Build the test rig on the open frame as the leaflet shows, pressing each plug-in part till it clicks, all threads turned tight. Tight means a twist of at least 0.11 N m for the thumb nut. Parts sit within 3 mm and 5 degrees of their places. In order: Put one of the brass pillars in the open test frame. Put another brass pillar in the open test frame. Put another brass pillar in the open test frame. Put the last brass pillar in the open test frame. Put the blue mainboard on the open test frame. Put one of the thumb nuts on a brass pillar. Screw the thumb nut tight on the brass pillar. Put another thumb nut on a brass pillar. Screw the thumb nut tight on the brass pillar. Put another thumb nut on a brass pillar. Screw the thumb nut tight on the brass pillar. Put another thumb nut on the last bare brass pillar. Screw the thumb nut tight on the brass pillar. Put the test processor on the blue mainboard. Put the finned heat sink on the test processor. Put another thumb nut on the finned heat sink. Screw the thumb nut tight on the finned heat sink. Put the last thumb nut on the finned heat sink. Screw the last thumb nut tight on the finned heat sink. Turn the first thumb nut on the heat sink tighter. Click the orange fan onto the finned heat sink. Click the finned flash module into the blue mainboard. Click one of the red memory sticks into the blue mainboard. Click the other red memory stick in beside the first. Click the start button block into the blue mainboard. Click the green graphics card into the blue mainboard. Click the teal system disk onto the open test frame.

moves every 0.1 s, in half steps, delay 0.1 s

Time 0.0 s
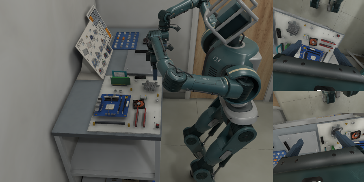C537 R531707626500600500501500400110e593646668 L513701549500600500499500400110e529661477

hold
B502498506
B505494520
B510489538
B515485552
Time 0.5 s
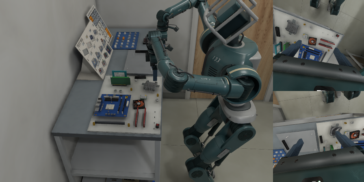C537 R529707625500600500503500400110e589646669 L512701548499600500502500400110e530661476

B518483560
B517483560
B515485553
B511489539
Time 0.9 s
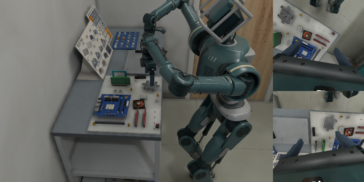C537 R507707614500600500521500402110e562646669 L504701536500600500520500402110e535661469

B505494520
hold
hold
hold
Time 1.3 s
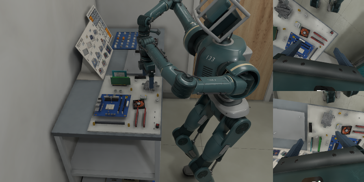C537 R501707611500600500527500404110e549646668 L503701532500600500525500403110e537661466

hold
hold
hold
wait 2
R498500504500502500500
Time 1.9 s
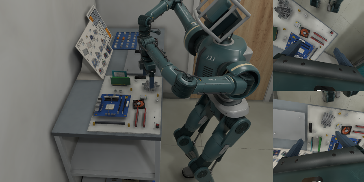C537 R501707611500600500526500404110e550646668 L503701532500600500525500403110e537661466

R497500510498506500500
R495502516496508502500e513512511
R493504522496510502500e517512513
R493506526496514500500e517520517
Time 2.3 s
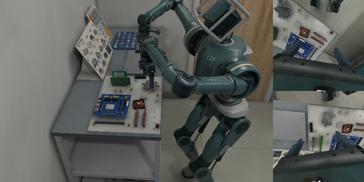C537 R500708613499600498522498402110e551648669 L503701532500600500525500403110e537661466

R493506528494516500500e517528519
R492510530492518500500e521532523
R492514532490518501500e519538521
R492520530490518499500e517544521
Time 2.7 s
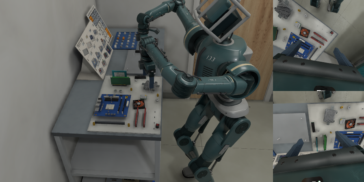C537 R499709619498600494512494401110e555653673 L503701532500600500525500403110e537661466

R491526526488518499500e513552519
R489530521488518499500e509556518
R491534513488516497500e505554514
R490538505488512495500e494560508
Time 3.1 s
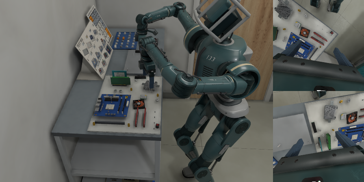C537 R497715624498599484497484401110e558664677 L503701532500600500525500403110e537661466

R486540495488510495500e486564505
R485540483490508495500e476560499
R483540473492504492500e470560494
R482540463492500492500e461554486 Le502496500
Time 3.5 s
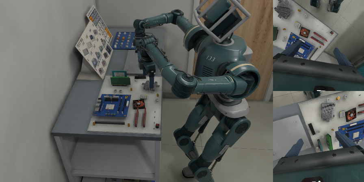C537 R494723622501597475489476404110e556677678 L503701532500600500525500403110e537661466

R480536457496498494500e455544482
R477530449498494496500e449538477
R477526445500492496500e444530471
R479520447504490498500e446524469
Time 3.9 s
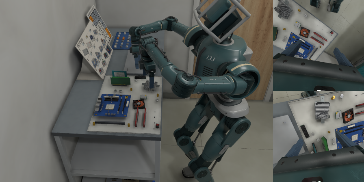C537 R489730613506596472491473404110e546687675 L503701532499600500525500403110e538660466

R479514449508490500500e446512467
R479510451510490501500e446500465
R477504453512490503500e448492465
R478500459512490505500e452486464
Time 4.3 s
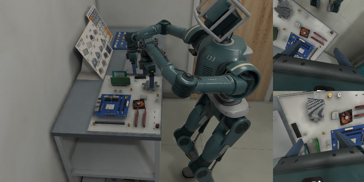C537 R485733602508597479498479402110e534690667 L503701532500600500525500403110e538660466

R480498467514490505500e456482464
R481496473514492505500e462478468
R481494477514494507500e468480472
R483492481512494507500e473478473
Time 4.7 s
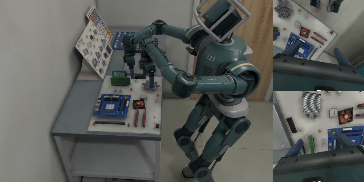C537 R481733596506599488504488401110e525686660 L503701532499600500525500403110e538660466

R485492487510494505500e479478479
R487492491510496505500e483480483
R490494495508498506500e487486487
R494494496506498504500e494492492
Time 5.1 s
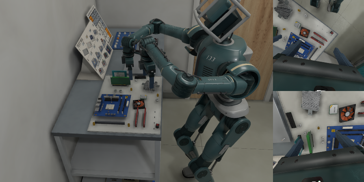C537 R477731593501600498509498400110e520682655 L503701532500600500525500403110e538660466

R498498498
hold
hold
hold
R500500500500500500460 L503500490
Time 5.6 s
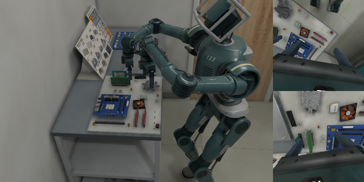C537 R476731593500600500510500400110e519681654 L503701532500600500525500403110e538660466

R500500500500500500460 L507500476
R500500500500500500460 L514500453
R500500500500500500460 L519500435
R500500500500500500460 L522500421
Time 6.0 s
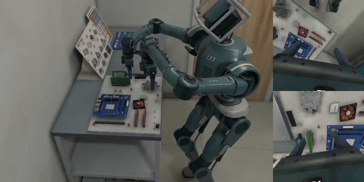C537 R476731593500600500510500400087e519681654 L504701527499600500525500403110e539661461

R500500500500500500460 L523500413
R500506500500500500463 L525500411
R500516500500498500500 L525500411
R502540500 L525500411e557506437
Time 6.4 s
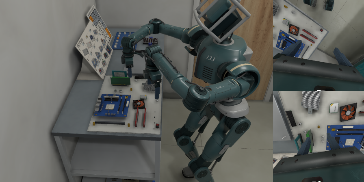C537 R476731593500600500510500400051e519681654 L509701509499600500525501403110e548664446

R502564500 L525500411e567490440
R500580500 L525500411e571488444
R500582500 L525500411
R500562500 L525500411
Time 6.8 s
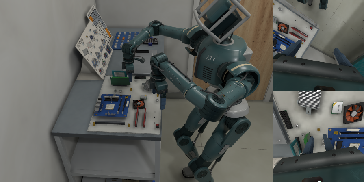C537 R477743592500600500510500401032e519685654 L514701490499600500525501403110e562663433

R500540500 L523500411
R500518500 L524500417
R500508500 L520500425
L515500447
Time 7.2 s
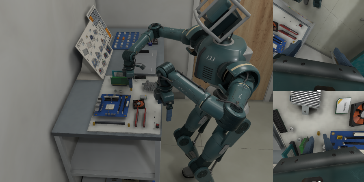C537 R476753592500600500510500401032e519688654 L518701473499600500525501403110e575667424

L508500468
L505500486
hold
L500500500
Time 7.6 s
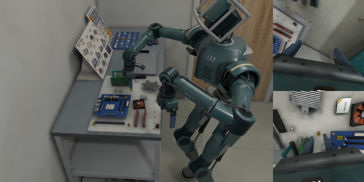C537 R476753592500600500510500401032e519689654 L521701463499600500525500403110e581668421

hold
R500502500
R502508500
R502516500
R502526500498498500500
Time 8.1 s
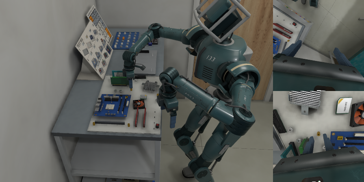C537 R477754592500600500510500401032e519689654 L521701463499600500525500403110e581668421

R502534500
R502532500
R500522500
R500510500
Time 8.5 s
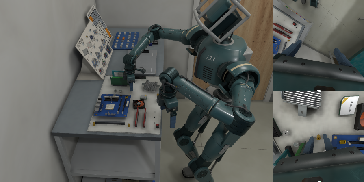C537 R477760592500600499511499401032e519691653 L521701463499600500525500403110e581668421

R500504500
hold
hold
R498500500500500500468
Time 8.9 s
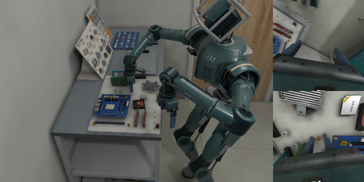C537 R477761592500600499511499401032e519692653 L521701463499600500525500403110e581668421

hold
hold
hold
hold
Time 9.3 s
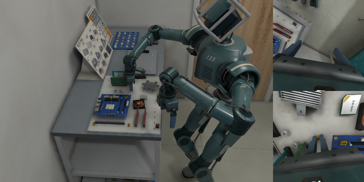C537 R477761592500600499511499401012e519692653 L521701463499600500525500403110e581668421

hold
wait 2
R500488500
R500472500
R500448500e498474502
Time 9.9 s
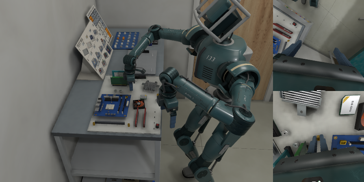C537 R477760592500600499511499401011e519691653 L521701463499600500525500403110e581668421

R500432500
R502430506500502500500
R507440514500504500500
R514462533500506500500
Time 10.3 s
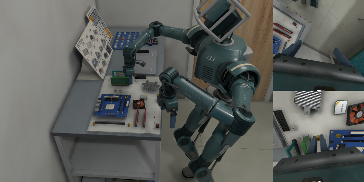C537 R477746593500600499510499401011e520686655 L521701463499600500525500403110e581668421

R519482553500510500500
R528494581500516500500
R537500600502522500500
R544502616502524498500
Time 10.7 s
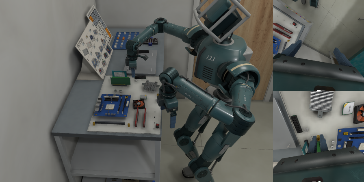C537 R482742607499600499501499400011e528684663 L521701463499600500525500403110e581668421

R546500622500526498500
R547500624500526500500
R547500626502526500500
R547500626502524500500
